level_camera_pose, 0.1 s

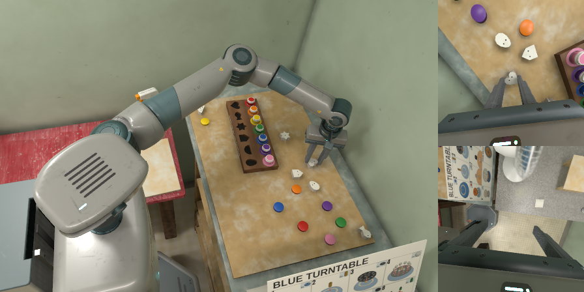R 219 548 -144, 0 100 0, 24 0 -97, 128. L 412 993 676, 0 100 0, -99 0 15, 35. Base. Camera 1888, 5 81 59, 100 -6 0
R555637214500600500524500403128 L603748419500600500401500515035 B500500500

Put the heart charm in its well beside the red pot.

L598741424500600500400500507029
